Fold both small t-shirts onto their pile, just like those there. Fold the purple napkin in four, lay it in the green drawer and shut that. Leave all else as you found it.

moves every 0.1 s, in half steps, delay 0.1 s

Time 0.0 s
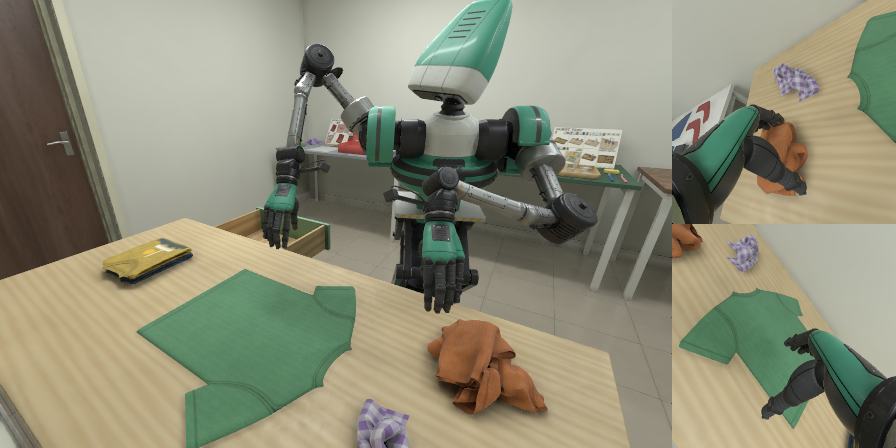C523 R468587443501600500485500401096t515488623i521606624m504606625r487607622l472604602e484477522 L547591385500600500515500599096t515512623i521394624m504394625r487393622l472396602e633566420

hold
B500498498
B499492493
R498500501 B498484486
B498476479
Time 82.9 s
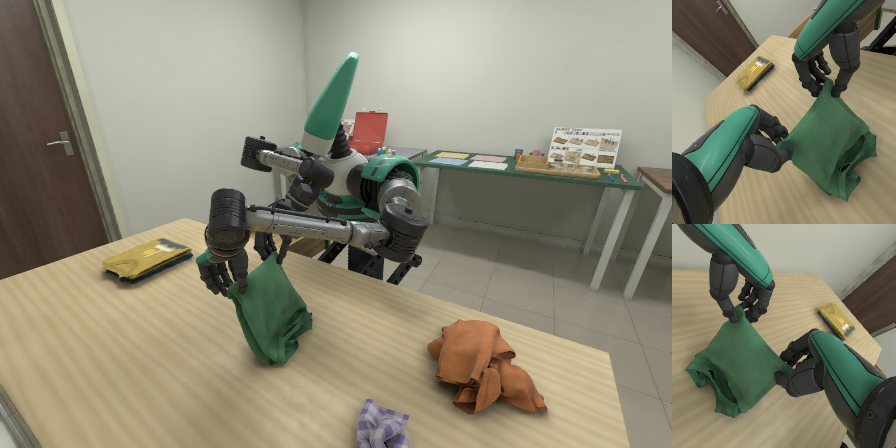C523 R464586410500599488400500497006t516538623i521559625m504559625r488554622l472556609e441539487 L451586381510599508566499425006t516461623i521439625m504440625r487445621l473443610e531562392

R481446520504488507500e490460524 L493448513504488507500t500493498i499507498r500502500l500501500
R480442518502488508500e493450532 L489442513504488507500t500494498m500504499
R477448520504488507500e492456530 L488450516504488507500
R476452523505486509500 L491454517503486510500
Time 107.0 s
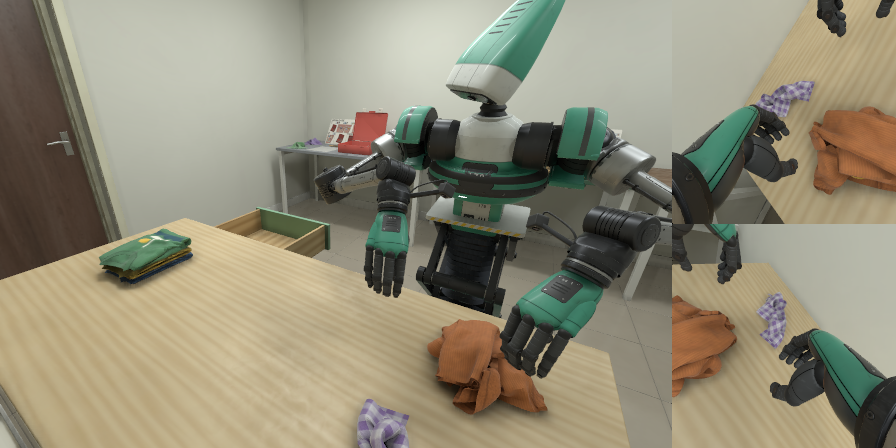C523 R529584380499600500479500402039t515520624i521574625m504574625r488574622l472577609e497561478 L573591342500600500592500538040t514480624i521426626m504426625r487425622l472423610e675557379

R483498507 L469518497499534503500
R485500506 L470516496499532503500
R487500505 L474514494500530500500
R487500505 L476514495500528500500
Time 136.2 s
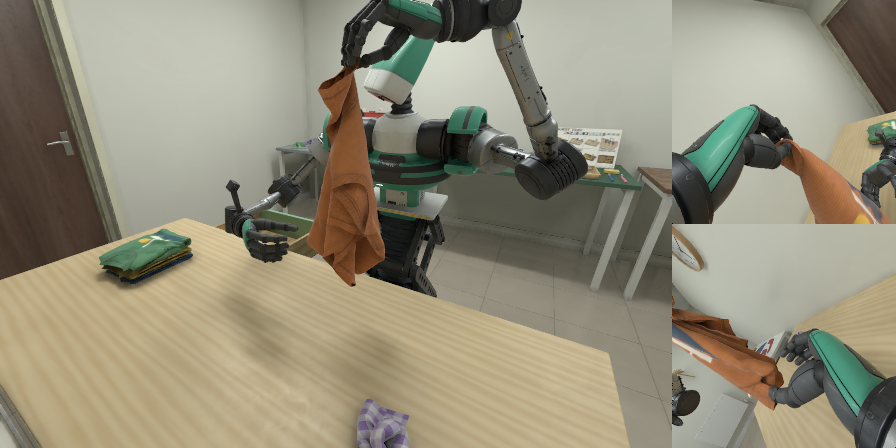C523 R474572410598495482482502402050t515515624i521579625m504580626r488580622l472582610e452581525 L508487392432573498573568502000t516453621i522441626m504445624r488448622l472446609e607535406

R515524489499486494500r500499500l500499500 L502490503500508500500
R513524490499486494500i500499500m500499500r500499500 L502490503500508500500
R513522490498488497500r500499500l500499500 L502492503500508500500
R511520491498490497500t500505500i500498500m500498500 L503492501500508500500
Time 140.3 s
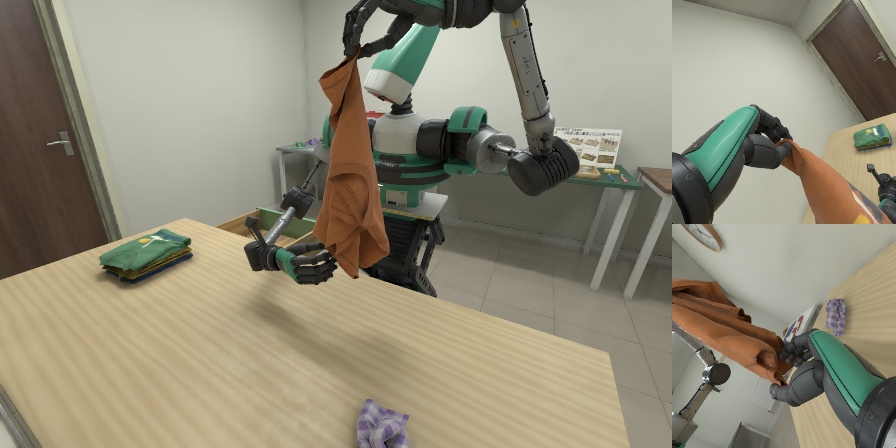C523 R498580408597476509509500400042t515518624i521576625m504575625r488576622l472578609e465587510 L509483393432573507573568492000t516453621i522441626m504445624r488448622l472446609e602533405

R525488504
R520490503
R512494500
hold
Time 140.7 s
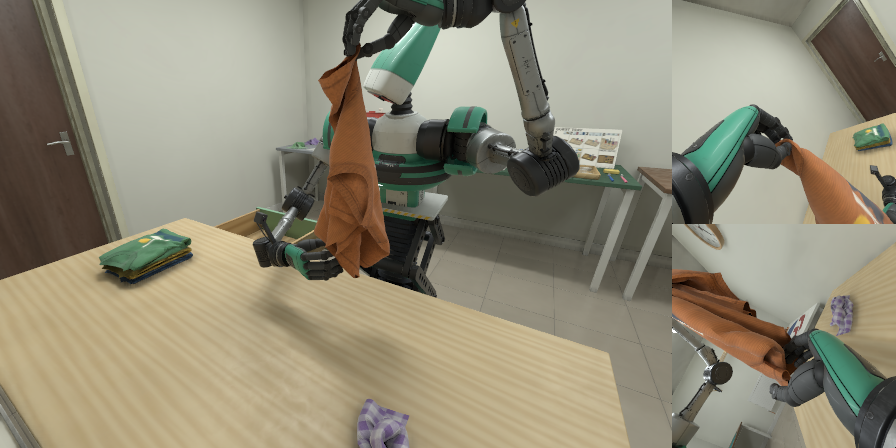C523 R503578408597476508509500400042t515518624i521576625m504575625r488576622l472578609e465588512 L509483393432573507573568492000t516453621i522441626m504445624r488448622l472446609e602533405

hold
hold
hold
hold
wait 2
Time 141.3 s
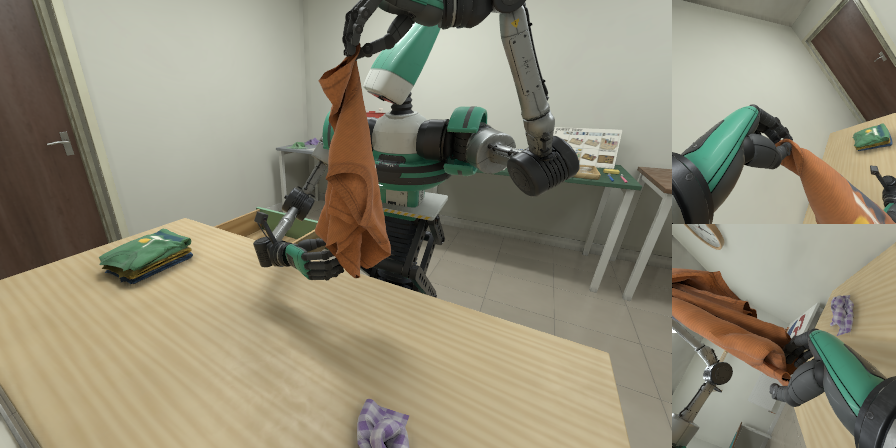C523 R503578408597476508509500400042t515518624i521576625m504575625r488576622l472578609e466588512 L509483393432573507573568492000t516453621i522441626m504445624r488448622l472446609e602533405

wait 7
Rt500504500i500495500m500496500r500496500l500497500
Ri500498500m500499500r500494500l500493500
Rt500501500m500499500r500499500l501500500
Rt500501500i500499500m500499500r500497500l500497500
Rt501508499i500494499m500496499r500495500l500495500
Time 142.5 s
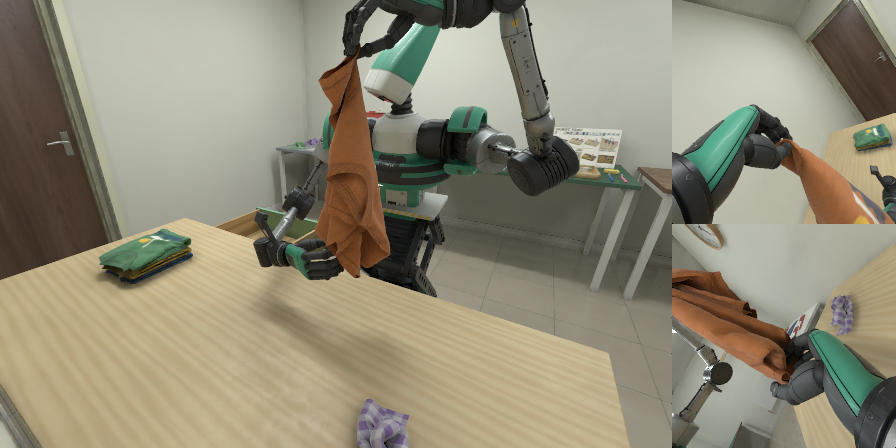C523 R503578408597476508509500400038t515521624i521573625m504573626r488572622l473575610e466588512 L509483393432573507573568492000t516453621i522441626m504445624r488448622l472446609e602533405

Rt501500500i500499500m500499500r500499500l500498500
Rt500505499i500497499m500498499r500496500l500496500
Rt499499500i500500501m500499500r500499500l500498500
Ri500500501m499500500r500497500l500497500
Rt500507499i500496500m500498500r500498500l500498500
Rt501516496i500491497m500495499r500497500l500498500
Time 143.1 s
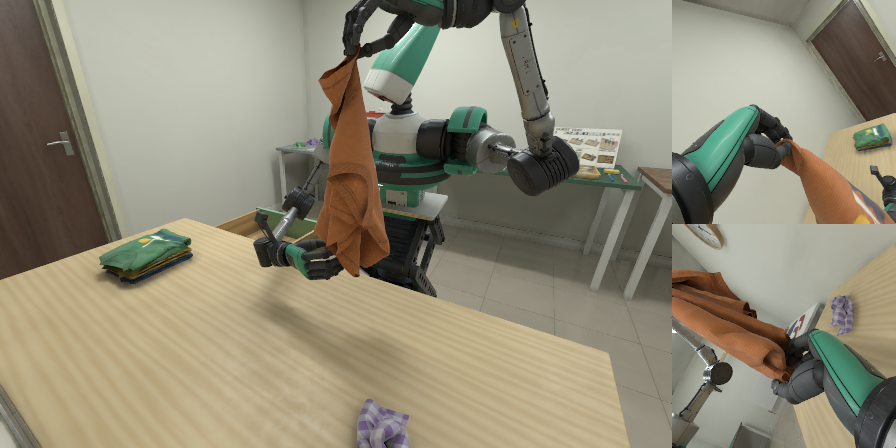C523 R503578408597476508509500400030t515525624i521570625m504570625r488567622l472569610e466588512 L509483393432573507573568492000t516453621i522441626m504445624r488448622l472446609e602533405

Rt502518495i500490497m500494499l500498500
Rt501513496i500493498m500495499r500497500l500497500
Ri500496499m500496499r500497500l500497500
Rt500504500i500497500m500497500r500497500l501497500
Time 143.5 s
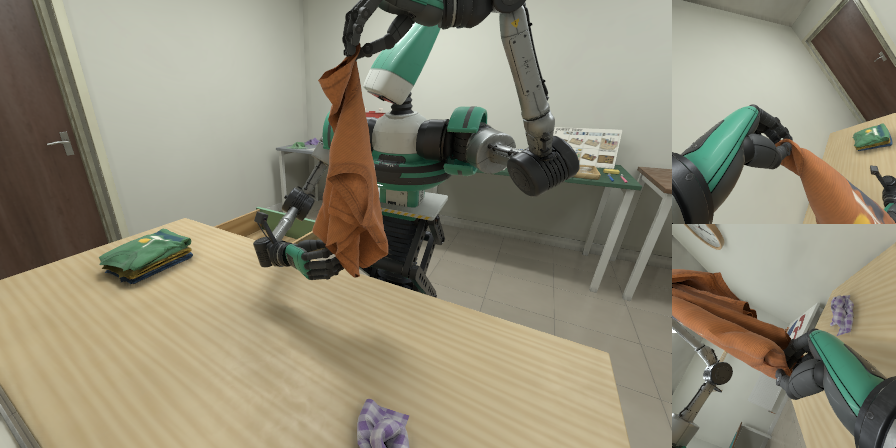C523 R503578408597476508509500400005t517542619i521560623m504564624r488564622l472566610e466588512 L509483393432573507573568492000t516453621i522441626m504445624r488448622l472446609e602533405

Ri500496500m500497500l501497500
Rt500505499i500495499r500498500
Rt501506498i500493498m500496499r500497500l500497500
Rr500497500l500497500
Rt500507497i499493498r500497500
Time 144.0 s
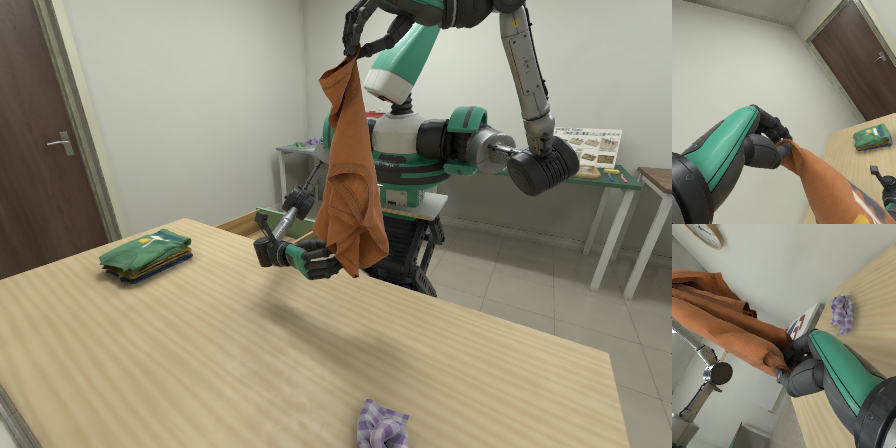C523 R503578408597476508509500400002t517543620i521559624m504560624r488560622l473562610e466588512 L509483393432573507573568492000t516453621i522441626m504445624r488448622l472446609e602533405

hold
Rm500498500l500499500
Ri500492498r500499500
Rt501508498m501497500l500499500
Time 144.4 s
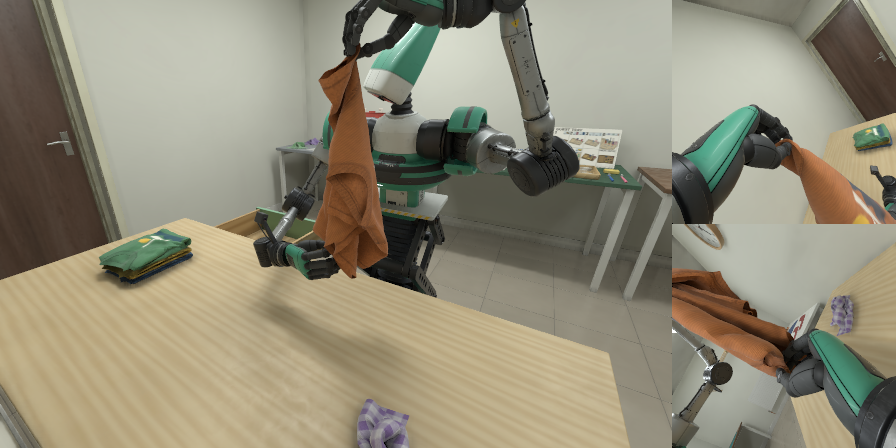C523 R503578408597476508509500400001t516543620i521559624m504559624r488557622l473559610e466588512 L509483393432573507573568492000t516453621i522441626m504445624r488448622l472446609e602533405

Rt501509497r500499500l500499500
Ri499491497m500497499r500499500l500498500
Rt500510496m500496499r500498500
hold
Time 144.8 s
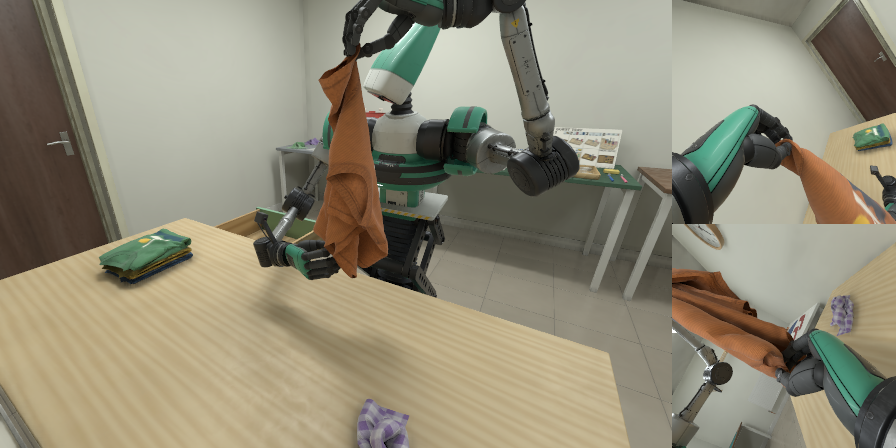C523 R503578408597476508509500400000t517543621i521559625m504558624r488556622l473558610e466588512 L509483393432573507573568492000t516453621i522441626m504445624r488448622l472446609e602533405

Ri500490497
Rl500499500
Rt501511496
Ri500490497r500499500
Rm500496499
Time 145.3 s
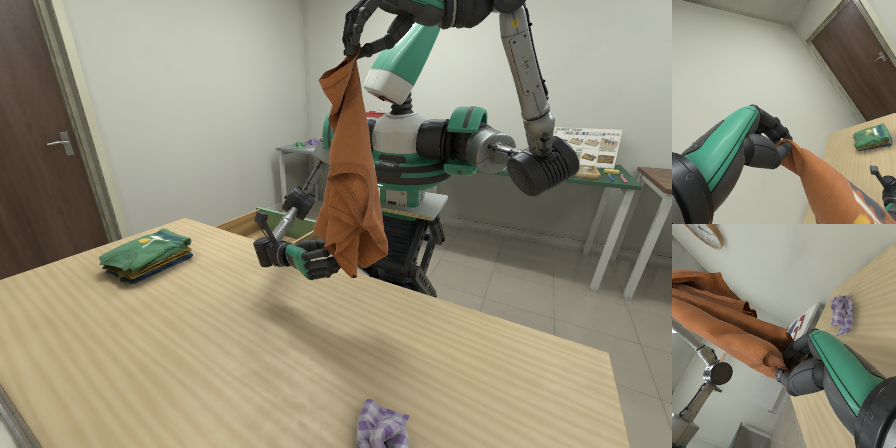C523 R503578408597476508509500400000t517543622i521559625m504557625r488554622l472556610e466588512 L509483393432573507573568492000t516453621i522441626m504445624r488448622l472446609e602533405

Ri499489496m500496498l500499500
Rt500512495r500499500
Ri499489496m500496498
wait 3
R491498500498500505500 L503500501502498499500
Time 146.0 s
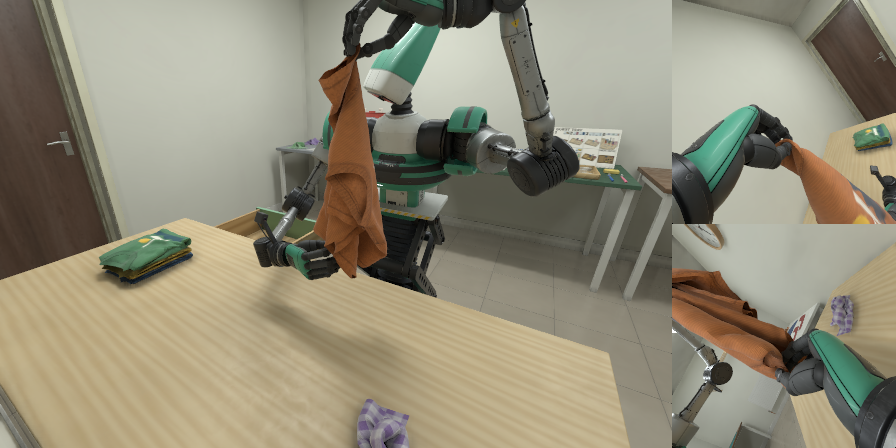C523 R503578408597476508509500400000t517543622i521559625m504557624r488553622l472555610e466588512 L509483393432573507573568492000t516453621i522441626m504445624r488448622l472446609e602533405

R481496499497502511500 L506502499501496497500
R476496498496502514500 L507502501503494496500
R473494497496502514500 L508504502503492496500
R471494498495502516500 L510506501503492496500
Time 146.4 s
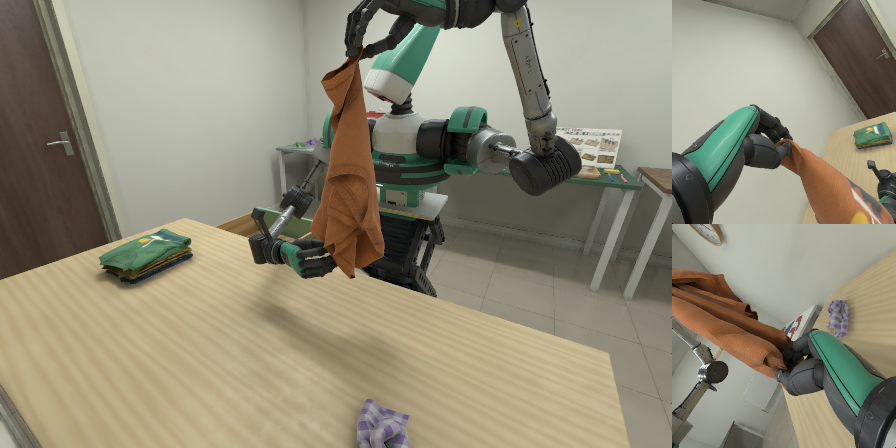C523 R500577408598482508508499400000t517543622i521559625m504557624r488553622l472555610e463587512 L510483393433574506574567495000t516453621i522441626m504445624r488448622l472446609e604532405

R469494497494500517500 L512506500503492496500
R466492496495500519500 L512508500504492495500
R466492496495502519500 L512510500504492495500
R463492496493502520500 L513510502503490494500
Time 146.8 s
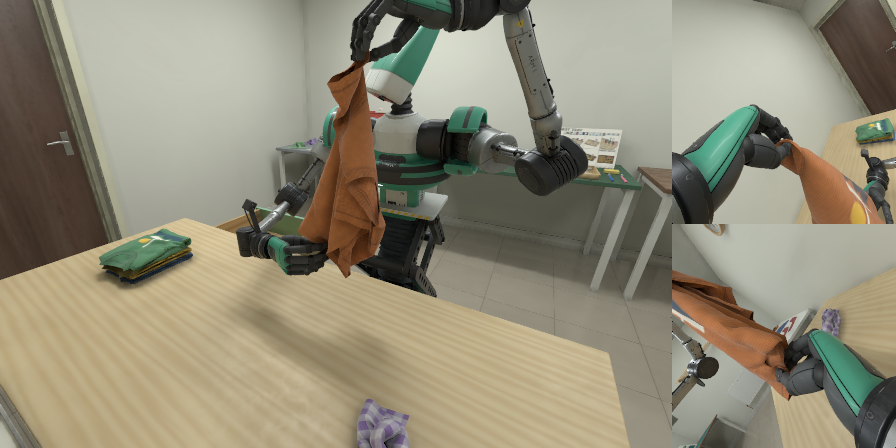C523 R493577407600495508507496400000t517543622i521559625m504557624r488553622l472555610e459583510 L512485393435576504576565501000t516453622i522441626m504445624r488448622l472446609e607533406

R459488496494502522500 L514512504503490494500
R459488496494502522500 L515512503503490494500
R457488497492502523500 L517514502503488494500
R453486494493502525500 L520516503503488494500
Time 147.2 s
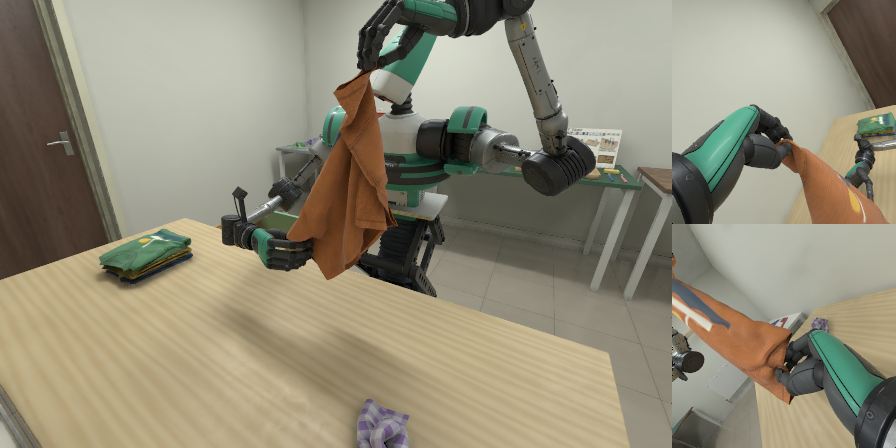C523 R484576406599511506507492401000t517543622i521559625m504557624r488553622l472555610e455578509 L515488393438579501578562509000t516453622i522441626m504445624r488448622l472446609e611533406

R450482493493502525500 L523520503504490495500e534500508
R449480494493502525500e476462490 L524522502506490494500
R448476493491502525500e476458490 L525526504505488493500
R448472493491502525500 L524528505503488494500
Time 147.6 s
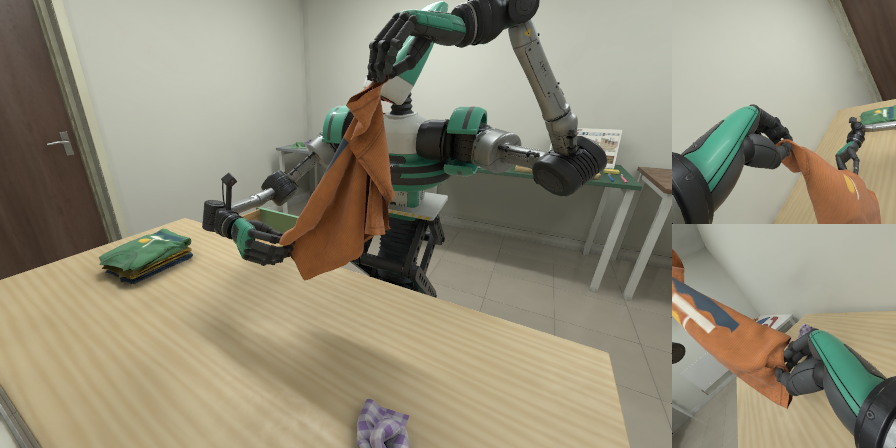C523 R473573404596529503507488401000t517543622i521559625m504557625r488553622l472555610e450571506 L520493393442581498580558518000t516453622i522441626m504445624r488448622l472446609e619533408

R446472494494504526500 L524532505503488494500i498511496
R448468493492504527500 L522532506505488493500
R451468491492502527500 L518532508505488493500
R456468490491502525500 L516534507505488493500
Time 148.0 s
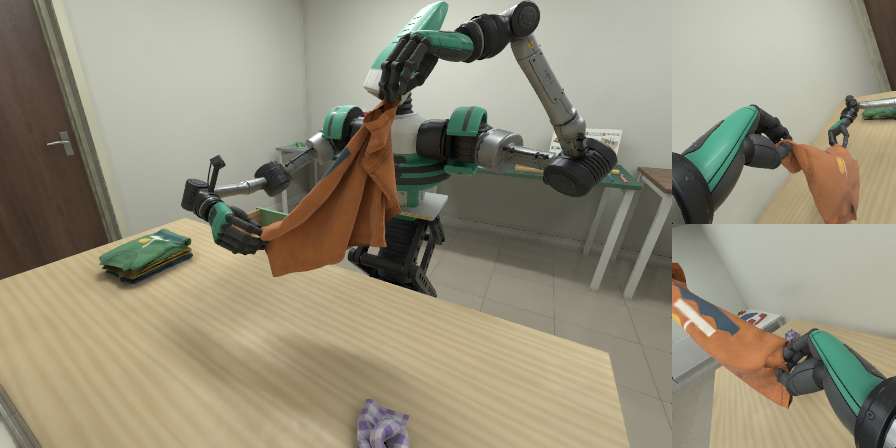C523 R461568402588547499508484402000t517543622i521559625m504557625r488553622l472555610e446562504 L525500394446584496580553527000t515453621i521441626m504445624r488448622l472446609e626534411

R458466491491502525500 L513538507505488493500
R458462491492502527500 L510542506505488493500
R460458490492502527500 L509542509505488493500
R463458491491502525500 L508544507503488494500
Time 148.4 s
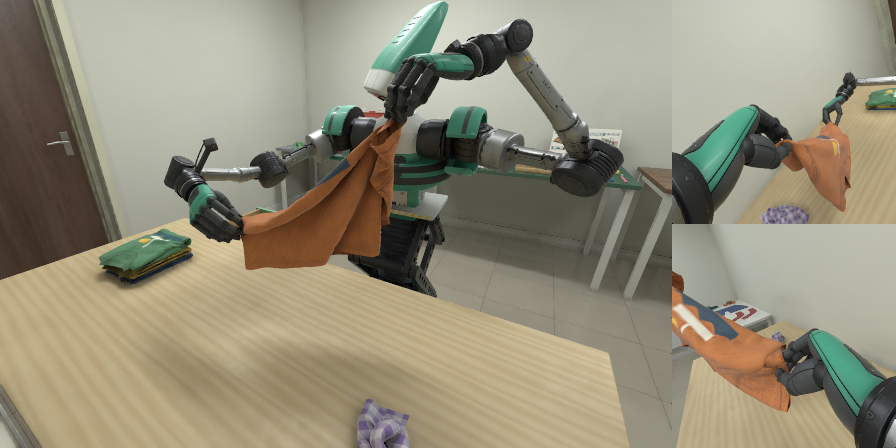C523 R451561400577564495510479403000t517543622i521559625m504557625r488553622l472555610e444553501 L528508396451587494580548536000t515453621i521441626m503445624r488448622l472446609e633536414

R466460492493502525500 L508544507503488494500
R470462492493504525500 L506542506505488493500
R475462491493504525500 L502540503505488493500
R475466493493502525500 L501538502503488494500
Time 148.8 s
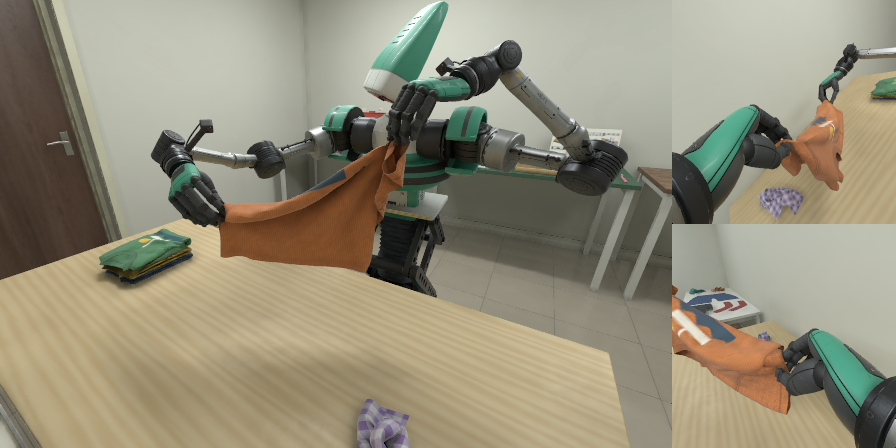C523 R443553398564576489513476404000t517543622i521559625m504557625r488553622l472555610e443545498 L529518397456589492578543545000t515453621i521441626m503445624r488448622l472446609e638536417

R478468494493502525500 L499534503503488494500
R481472495492502523500 L497532502503490494500
R483474494492502523500 L495530503504490495500
R485474494494502522500 L493528504504490495500
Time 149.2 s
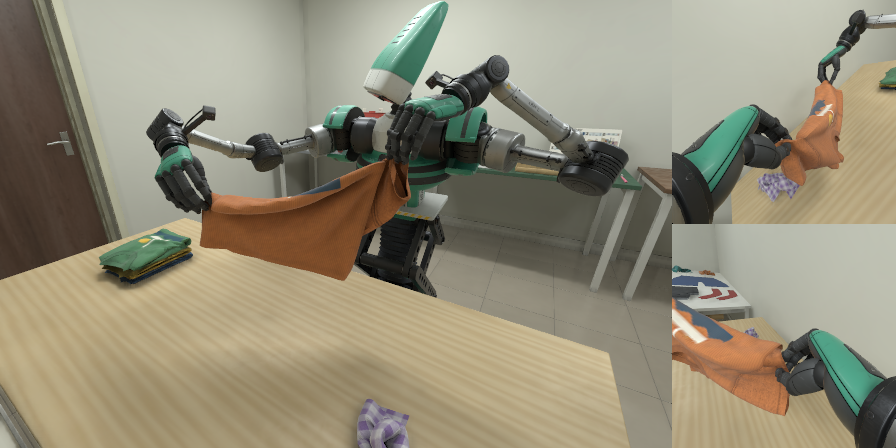C523 R438547396549586484516473405000t517543622i521559625m504557625r488553622l472555610e442540497 L529526397461591491576538553000t515453621i521441626m503445624r488448622l472446609e639537418

R486476496495502519500 L491528505503490494500
R486476496495502519500 L490526503502492495500
R489480497494502517500 L490522503503492496500
R494482497494502517500 L490520503503492496500
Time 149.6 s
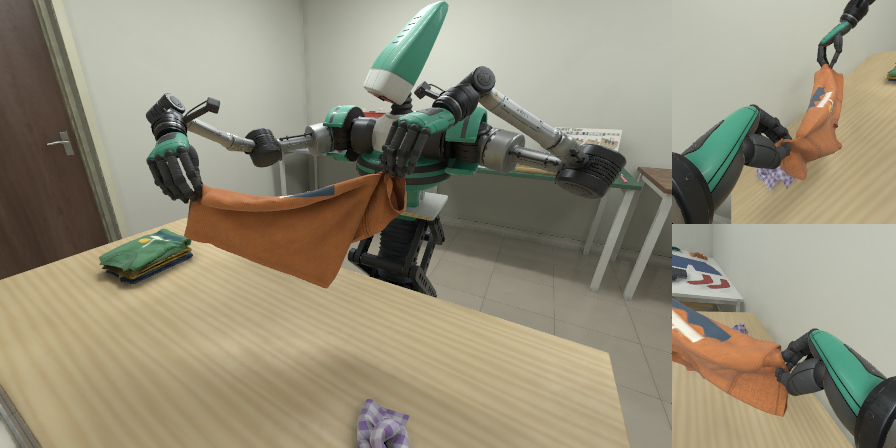C523 R434542395535591480518472406000t517543622i521559625m504557625r488553622l472555610e442536497 L528532398465593491573534559000t515453621i521441626m503445624r488448622l472446609e637538417

R494484497495502516500 L490518503503492496500
R495484496496500514500 L489516501503494496500
R496488497497500511500 L491514500503494496500
R499492498 L494508501
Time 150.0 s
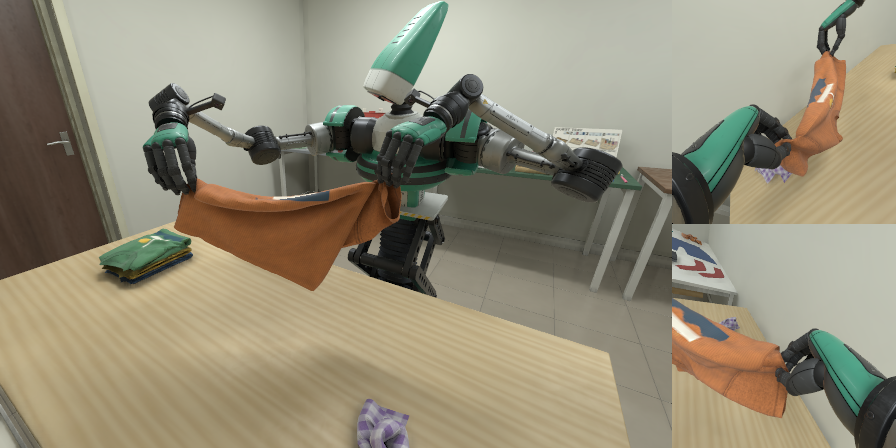C523 R432539394524594476521471407000t517543622i521559625m504557625r488553622l472555610e441535498 L525537398468594491571530564000t515453621i521441626m503445624r488448622l472446609e633540415

hold
L501500502
hold
hold
hold
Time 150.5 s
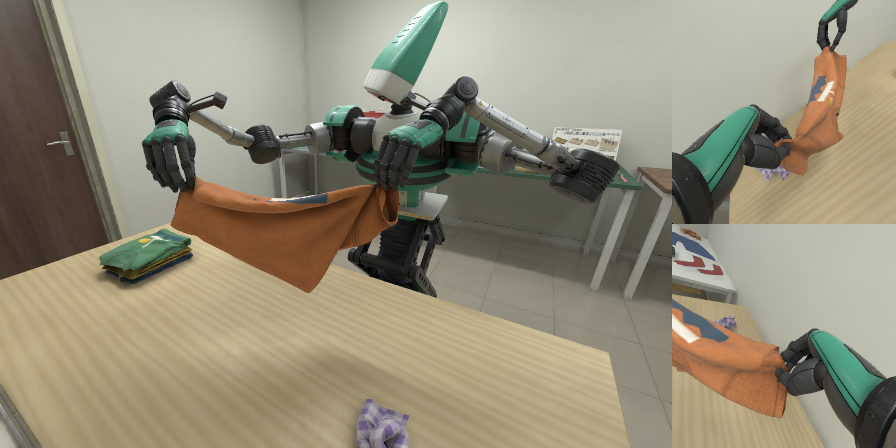C523 R432538393522594475522471407000t517543622i521559625m504557625r488553622l472555610e441534498 L525538398469595491570529565000t515453621i521441626m503445624r488448622l472446609e632540414

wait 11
B500499501
B502495509
B506488524
B510481541
R493504499500500500500 B513475554
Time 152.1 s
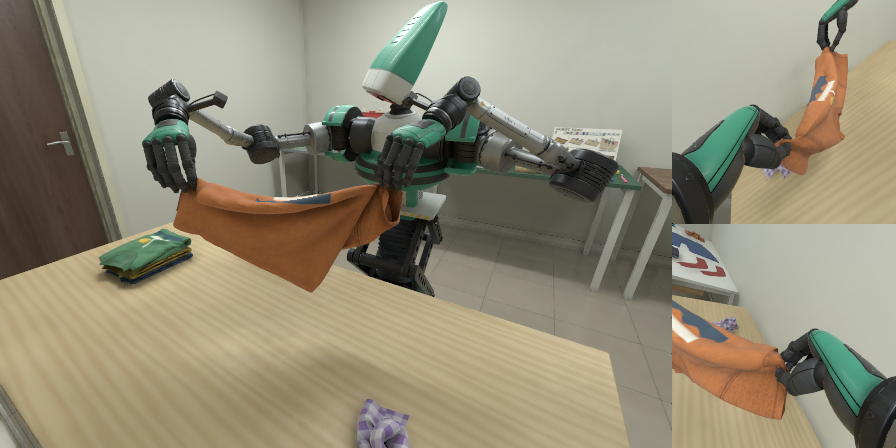C523 R434537390522594476525470408000t517543622i521559625m504557625r488553622l472555610e439534495 L527538398469594490568530568000t515453621i521441626m503445624r488448622l472446609e633540417

B515470562
B516469565
B516470564
B514473557
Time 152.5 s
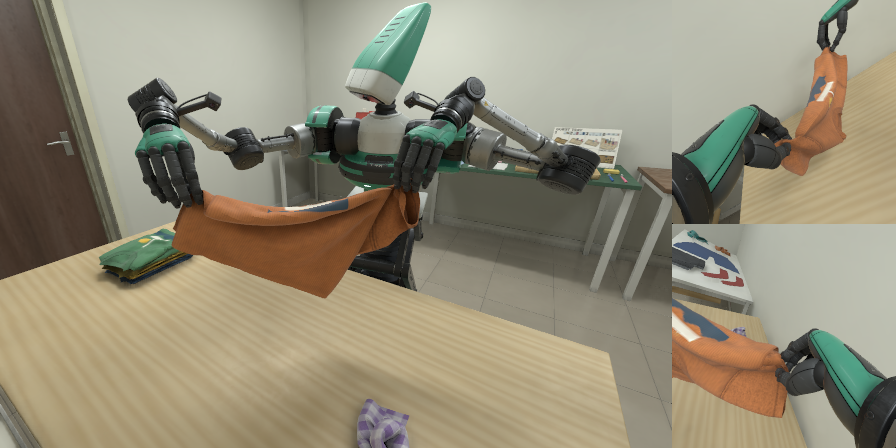C523 R444538371526594480541470414000t517543622i521559625m504557625r488553622l472555610e432534475 L534538395471595485555529578000t515453621i521441626m503445624r488448622l472446609e636540433

B511479544
B507487528
B503494512
hold
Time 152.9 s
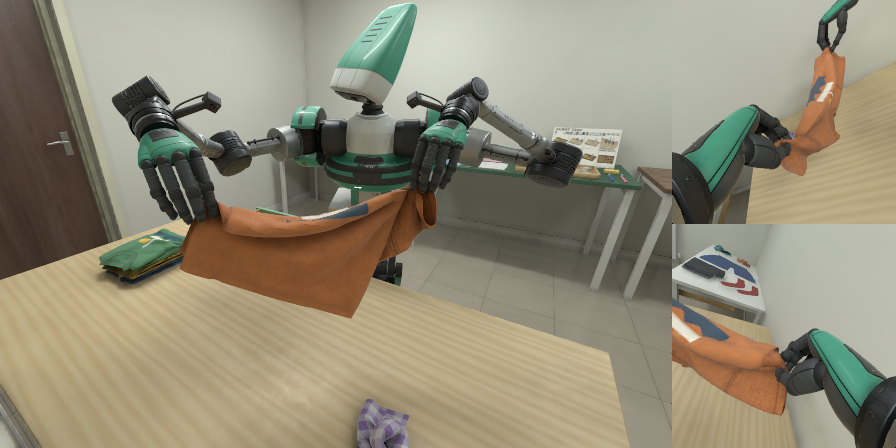C523 R454538357529594484552471420000t517543622i521559625m504557625r488553622l472555610e428534459 L540538393474595481544529585000t515453621i521441626m503445624r488448622l472446609e636540445

hold
hold
hold
hold
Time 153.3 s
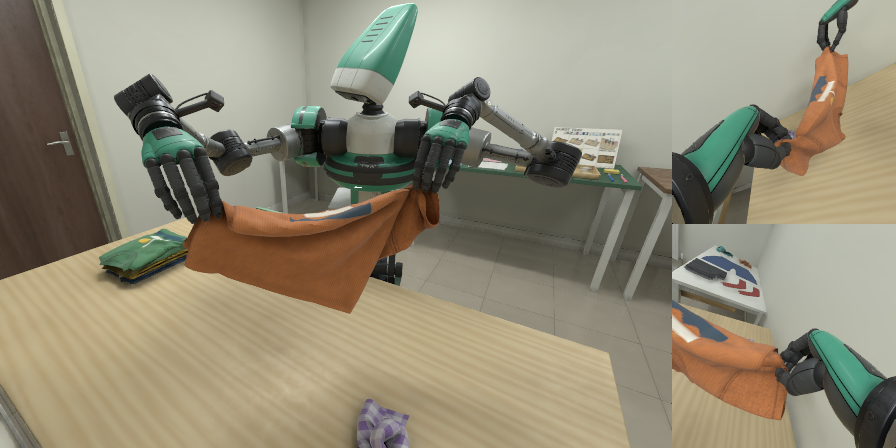C523 R455538357528594484552470420000t517543622i521559625m504557625r488553622l472555610e428534458 L541538393473594481543529585000t515453621i521441626m503445624r488448622l472446609e636540445

hold
hold
hold
hold
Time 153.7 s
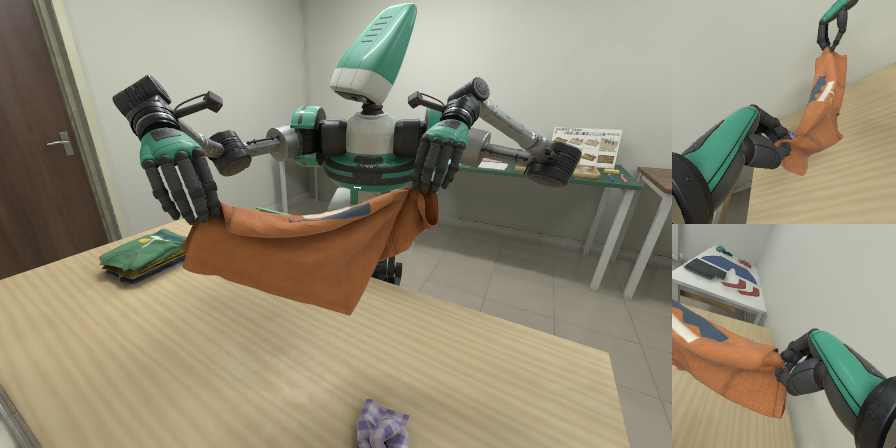C523 R455538357529594484552470420000t517543622i521559625m504557625r488553622l472555610e428534458 L541538393473595481543529585000t515453621i521441626m503445624r488448622l472446609e636540445

hold
hold
hold
hold
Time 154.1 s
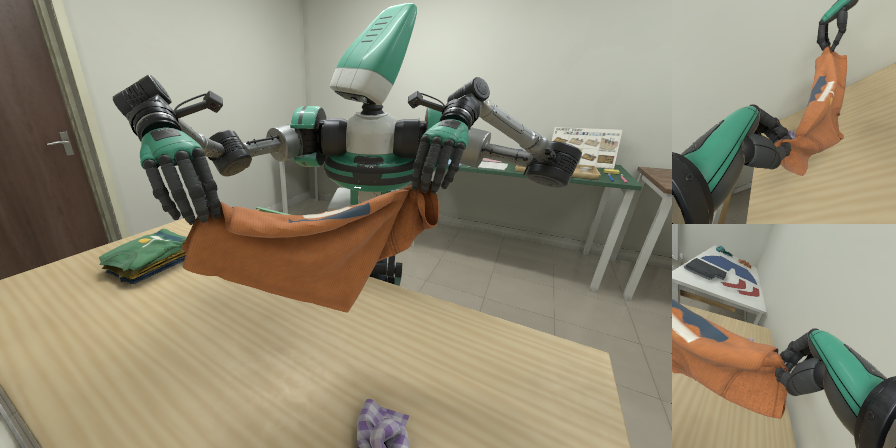C523 R455538357529594484552470420000t517543622i521559625m504557625r488553622l472555610e428534459 L541538393473595481543529585000t515453621i521441626m503445624r488448622l472446609e636540445

R500504500e503510496 L500504500e498510497
R499520498e508536489 L499518498e492534491
R501542497502500499500e511564482 L499538498502500499500e487560485
R500554496e511576482 L498550497e488572484
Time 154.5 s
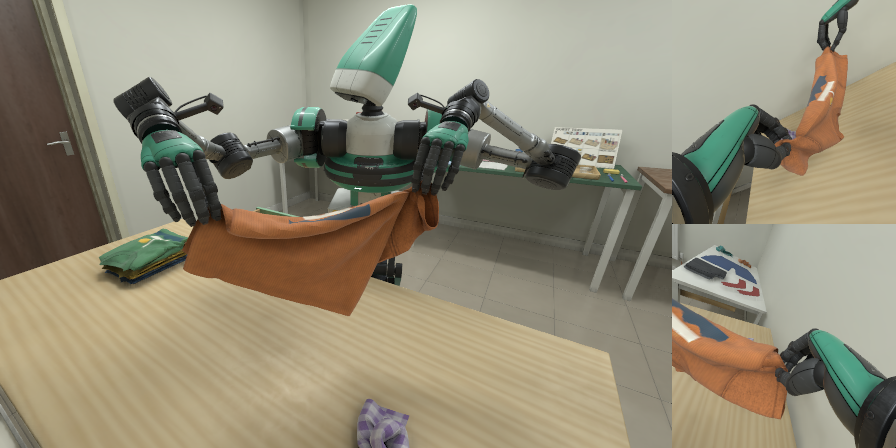C523 R455540357529594484552470420000t517543622i521559625m504557625r488553622l472555610e429538458 L541540393473594481543529585000t515453621i521441626m503445624r488448622l472446609e636543445

R500554496e507576484 L500552496e490570487
R500544500e504566486 L500544500e492562486
R500534504e501558486 L502534503e491556484
R500528504e503556485 L500530504e490554483
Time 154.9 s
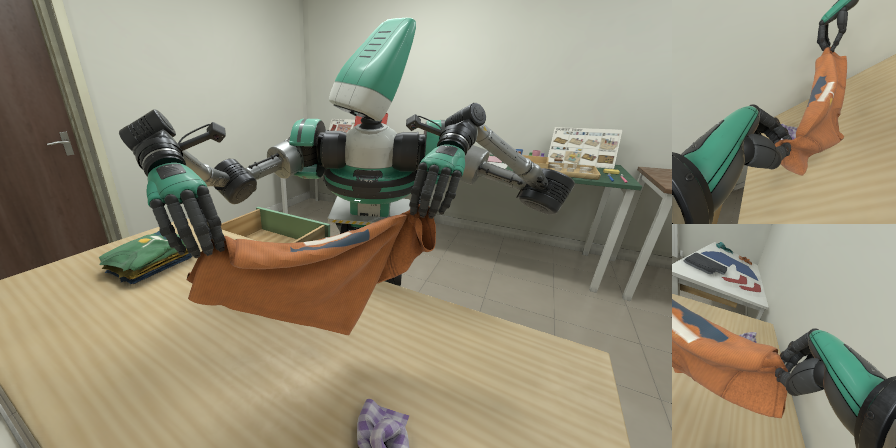C523 R455552356529594484552471420000t517543622i521559625m504557625r488553622l472555610e430554454 L540551392474595482543528586000t515453621i521441626m503445624r488448622l472446609e633558442

R502522503e504554482 L500524504e487554477
R502506503e505536484 L502508503498500501500e486540478
Re504512491
R500490504498500501500
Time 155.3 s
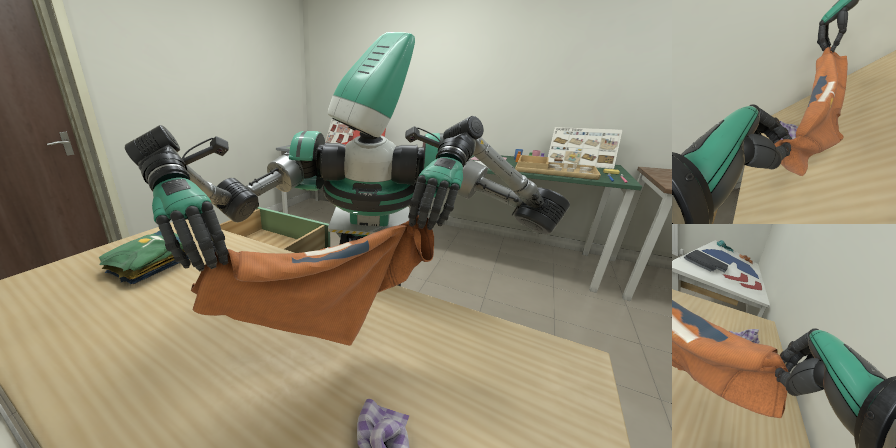C523 R455556356529594484552471420000t517543622i521559625m504557625r488553622l472555610e431565451 L541556393474595481543529585000t515453621i521441626m503445624r488448622l472446609e631569437

R500496504 L500498504
hold
hold
hold
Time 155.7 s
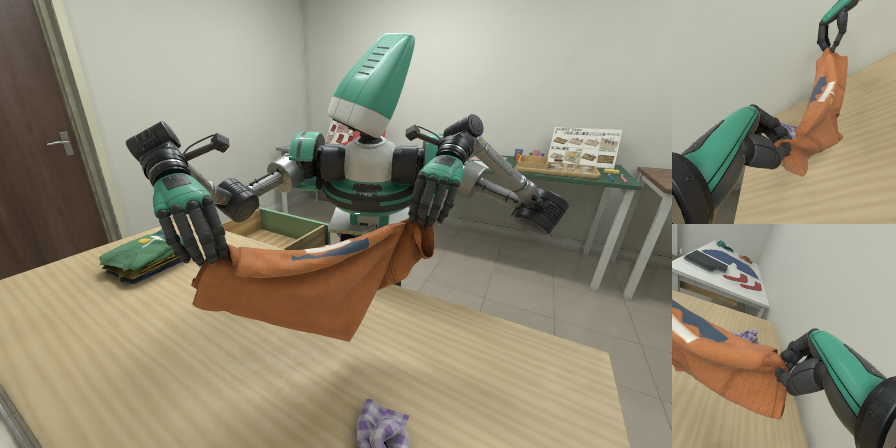C523 R455555357529594483552470420000t517543622i521559625m504557625r488553622l472555610e431565451 L541555394473594481543530585000t515453621i521441626m503445624r488448622l472446609e631569437

hold
hold
hold
hold
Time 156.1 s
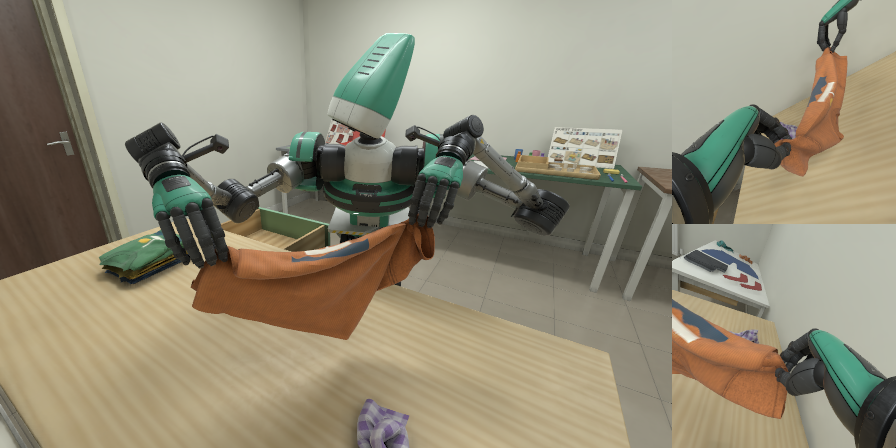C523 R455555357529594484552470420000t517543622i521559625m504557625r488553622l472555610e431565451 L541555393473594481543530585000t515453621i521441626m503445624r488448622l472446609e631569437

hold
hold
hold
hold
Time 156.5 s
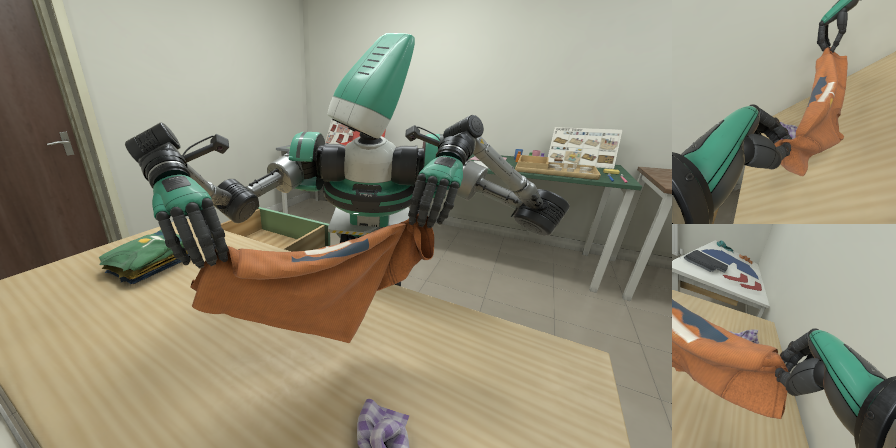C523 R455555357529594484552470420000t517543622i521559625m504557625r488553622l472555610e431565451 L541555393473594481543530585000t515453621i521441626m503445624r488448622l472446609e631569437

hold
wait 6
R505500493499500498500 L502500503502500499500
R511502487496500497500 L505502504
R515504482495500496500 L507502505503498501500
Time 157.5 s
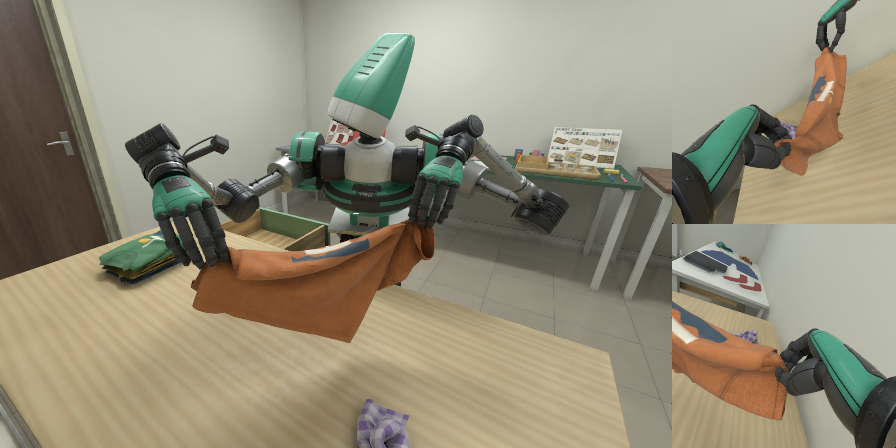C523 R455555356530594483552469420000t517543622i521559625m504557625r488553622l472555610e431565451 L541555394474595481543529585000t515453621i521441626m503445624r488448622l472446609e631569437

R516504480495502496500 L506504506504496500500
R520504478494502494500 L506504506
R520504475494502494500 L507504508503498498500
R524506473493502492500 L507504508506498499500
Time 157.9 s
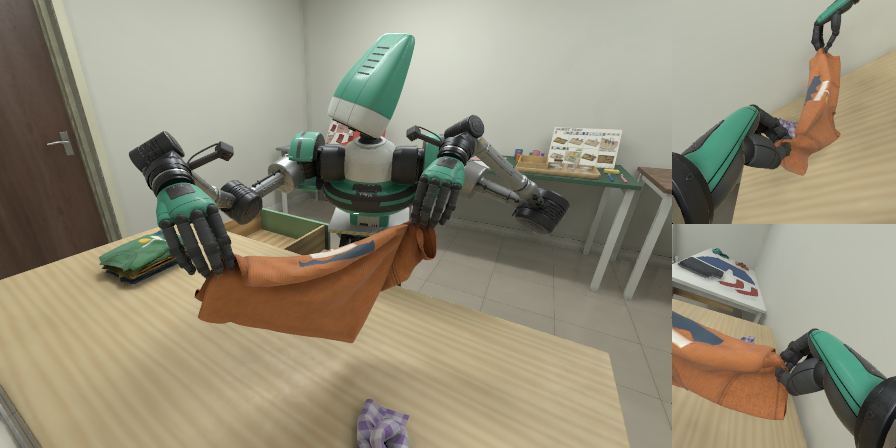C523 R459557351533592480550465421000t517543622i521559625m504557625r488553622l472555610e434566449 L542556395474595483542527587000t515453621i521441626m503445624r488448622l472446609e632569438

R526506472493502492500 L505504509506498499500
R525508470493502492500 L505504509506496499500
R528506468492502493500 L505504509506496499500
R529506470492504493500 L505506509
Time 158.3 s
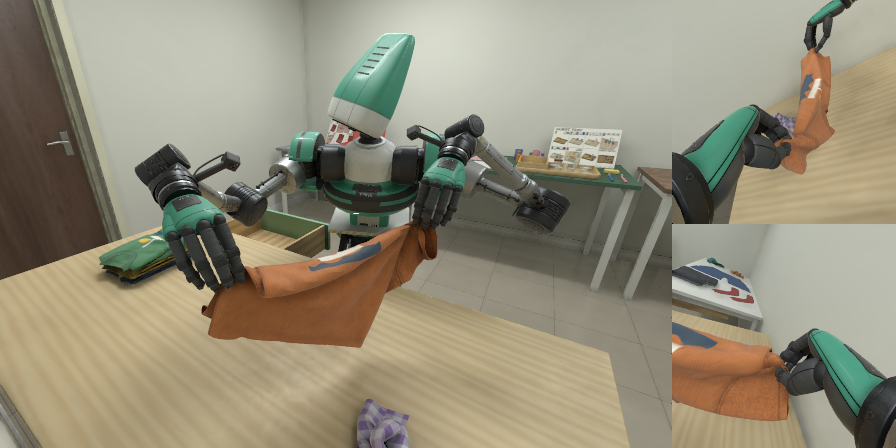C523 R465558344538589475547458422000t517543622i521559625m504557625r488553622l472555610e438566447 L543557397475596487540522589000t515453621i521441626m503445624r488448622l472446609e632568439

R531506469493504492500 L506506510504498500500
R531506469492502491500 L505504509506496499500
R532506471491502491500 L504504507506496499500
R532508471492504493500 L501506506506496499500
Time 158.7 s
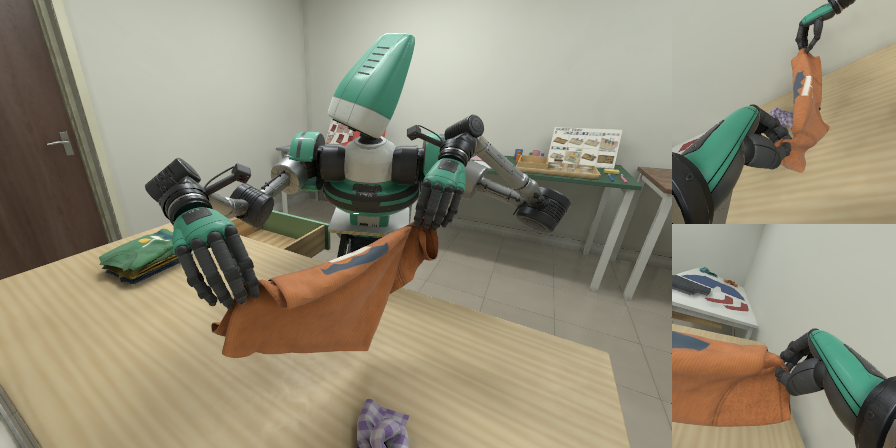C523 R472559337543585469542451424000t517543622i521559625m504557625r488553622l472555610e443566444 L544559399476597490538518591000t515453621i521441626m503445624r488448622l472446609e633568439

R532508471493504492500 L502506508506498499500
R533506472493502492500 L502504508505498497500
R532506475492502493500 L501504506503496498500
R528506477492502493500 L500504504504496500500
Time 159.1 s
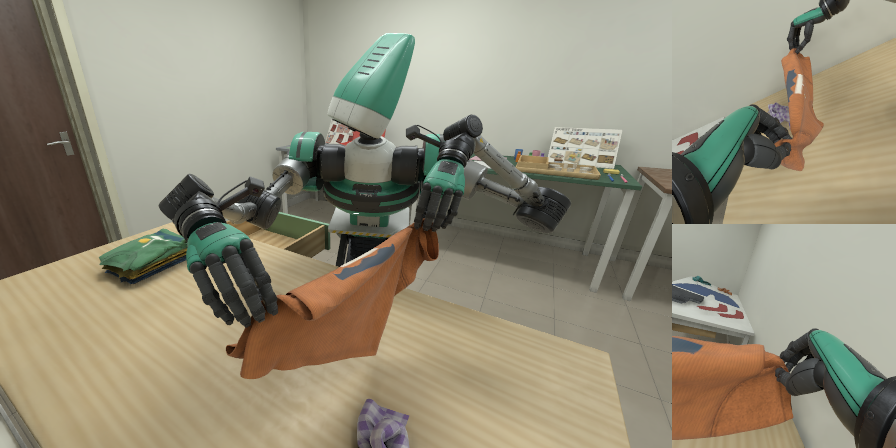C523 R479561331547581464538445426000t517543622i521559626m504557625r488553622l472555610e448566442 L545560400478597494536514592000t515453621i521441626m503445624r488448622l472446609e632568439

R527506478493502492500 L500504504506498499500
R525504479494502494500 L499504503
R524504482495502496500 L499504503504498500500
R523504485495502496500
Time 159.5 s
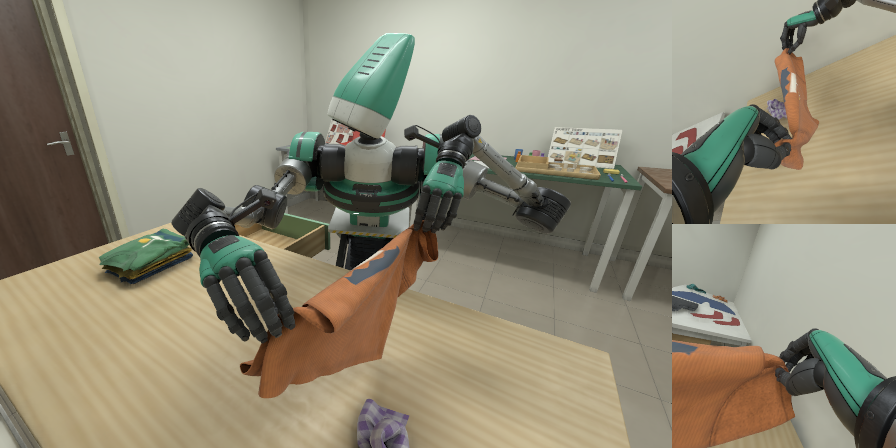C523 R485562326550577460535440428000t517543622i521559626m504557625r488553622l472555610e453566441 L545561401478598496534511593000t515453621i521441626m503445624r488448622l472446609e632568438

R518502487495502496500 L499500503502498499500
R509502492 L499500503
hold
hold
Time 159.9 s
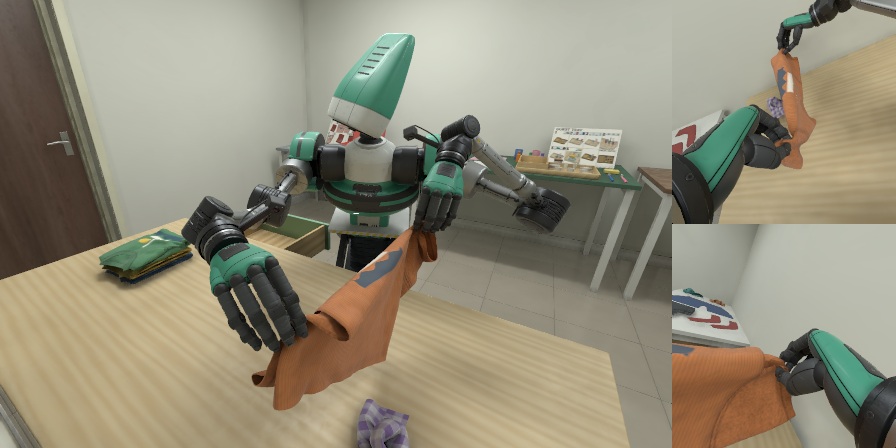C523 R489563323552575458533438429000t517543622i521559626m504557625r488553622l472555610e456565440 L545562401479598498533510594000t515453621i521441626m503445624r488448622l472446609e631568437

hold
hold
hold
R498498501
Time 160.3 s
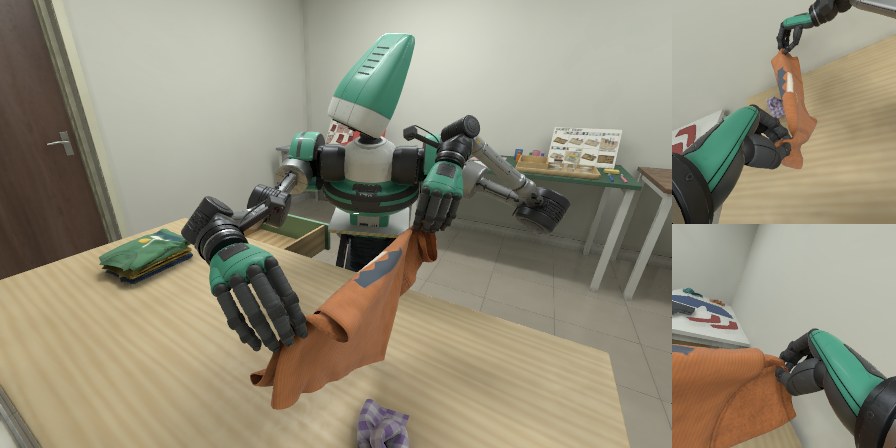C523 R488562323552575458533437429000t517543622i521559626m504557625r488553622l472555610e456565440 L545562401479598498533510594000t515453621i521441626m503445624r488448622l472446609e631568438

hold
hold
hold
R500498500
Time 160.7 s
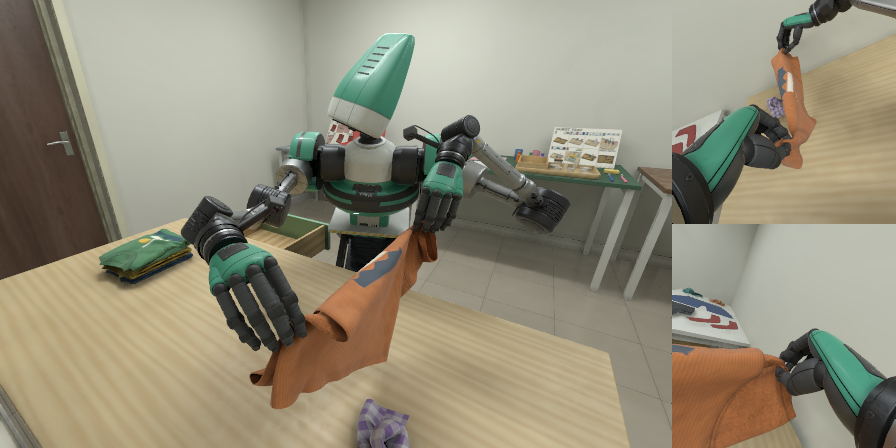C523 R488562323552575458533438429000t517543622i521559626m504557625r488553622l472555610e456565440 L545562401479598498533510594000t515453621i521441626m503445624r488448622l472446609e631568438

hold
hold
hold
hold
hold
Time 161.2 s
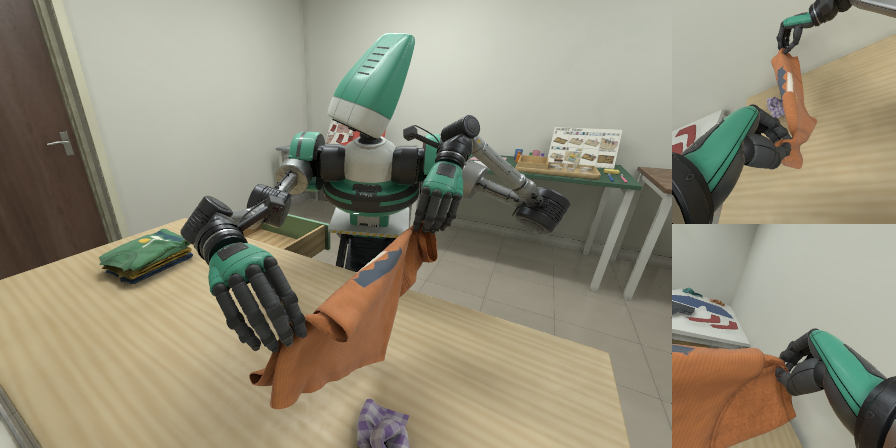C523 R488562323552575458533438429000t517543622i521559626m504557625r488553622l472555610e456565440 L545562401479598498533510594000t515453621i521441626m503445624r488448622l472446609e631568438

hold
R500518500 L499518503
R500536500503500501500 L499538503
R498544501 L497544504
R498540501501500502500 L497540502502502499500
